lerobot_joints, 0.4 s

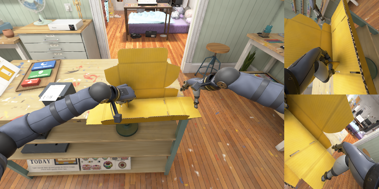R joints 79 58 -83 102 64 -52 32, 604 -238 57, 7 3 -100, 94 32 8, 96, tips 15 -12 123, 21 106 124, 3 106 125, -13 106 122, -28 104 102. L joints 61 34 -67 105 40 -60 -2, 599 70 33, 45 18 -88, -49 87 -7, 0, tips 16 -41 103, 19 -56 107, 6 -45 62, -10 -43 56, -22 -42 51. Torso joints 621. Base. Head -1 42. Camera 131 -1 500, 75 -1 -67, -2 -100 0
{"right_j1.pos": 79.3, "right_j2.pos": 57.5, "right_j3.pos": -82.9, "right_j4.pos": 101.7, "right_j5.pos": 63.6, "right_j6.pos": -52.3, "right_j7.pos": 32.3, "right_grip.pos": 100, "right_thumb_x.pos": 15.5, "right_thumb_y.pos": -11.9, "right_thumb_z.pos": 123.1, "right_index_x.pos": 21.3, "right_index_y.pos": 105.6, "right_index_z.pos": 124.3, "right_middle_x.pos": 3.4, "right_middle_y.pos": 106.5, "right_middle_z.pos": 125.3, "right_ring_x.pos": -12.9, "right_ring_y.pos": 106.4, "right_ring_z.pos": 121.5, "right_little_x.pos": -27.7, "right_little_y.pos": 104.1, "right_little_z.pos": 102.3, "left_j1.pos": 60.8, "left_j2.pos": 34.5, "left_j3.pos": -66.6, "left_j4.pos": 104.7, "left_j5.pos": 40.5, "left_j6.pos": -60.4, "left_j7.pos": -1.7, "left_grip.pos": 0, "left_thumb_x.pos": 16.2, "left_thumb_y.pos": -41.2, "left_thumb_z.pos": 103.1, "left_index_x.pos": 19.2, "left_index_y.pos": -55.8, "left_index_z.pos": 107.2, "left_middle_x.pos": 6.3, "left_middle_y.pos": -44.9, "left_middle_z.pos": 62.4, "left_ring_x.pos": -9.9, "left_ring_y.pos": -43.0, "left_ring_z.pos": 55.9, "left_little_x.pos": -21.6, "left_little_y.pos": -41.8, "left_little_z.pos": 51.2, "t1.pos": 621.2, "forward.pos": 0.0, "left.pos": 0.0, "turn_left.pos": 0.0, "pan.pos": -1.1, "tilt.pos": 41.9}

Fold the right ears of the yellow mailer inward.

{"right_j1.pos": 78.0, "right_j2.pos": 50.5, "right_j3.pos": -82.8, "right_j4.pos": 100.6, "right_j5.pos": 51.3, "right_j6.pos": -60.4, "right_j7.pos": 51.1, "right_grip.pos": 99, "right_thumb_x.pos": 15.8, "right_thumb_y.pos": -11.5, "right_thumb_z.pos": 123.4, "right_index_x.pos": 21.5, "right_index_y.pos": 105.6, "right_index_z.pos": 124.4, "right_middle_x.pos": 3.4, "right_middle_y.pos": 106.7, "right_middle_z.pos": 125.3, "right_ring_x.pos": -12.8, "right_ring_y.pos": 106.2, "right_ring_z.pos": 121.4, "right_little_x.pos": -27.6, "right_little_y.pos": 104.4, "right_little_z.pos": 102.4, "left_j1.pos": 60.3, "left_j2.pos": 33.9, "left_j3.pos": -67.5, "left_j4.pos": 103.4, "left_j5.pos": 40.5, "left_j6.pos": -59.9, "left_j7.pos": -2.2, "left_grip.pos": 0, "left_thumb_x.pos": 21.7, "left_thumb_y.pos": -61.3, "left_thumb_z.pos": 90.6, "left_index_x.pos": 22.9, "left_index_y.pos": -35.6, "left_index_z.pos": 91.9, "left_middle_x.pos": 6.3, "left_middle_y.pos": -44.9, "left_middle_z.pos": 62.4, "left_ring_x.pos": -9.9, "left_ring_y.pos": -43.2, "left_ring_z.pos": 55.5, "left_little_x.pos": -21.3, "left_little_y.pos": -41.0, "left_little_z.pos": 51.2, "t1.pos": 620.4, "forward.pos": 0.0, "left.pos": 0.0, "turn_left.pos": 0.0, "pan.pos": -1.0, "tilt.pos": 41.9}
